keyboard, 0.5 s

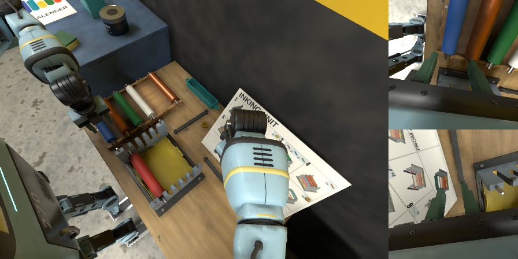R 135 566 191, 0 100 -1, -79 0 -61, 29. L -326 621 321, 0 100 0, 77 0 64, 54. Base. Camera 744, 4 89 45, 100 -4 0

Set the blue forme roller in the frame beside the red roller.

L> a51 f51 w51
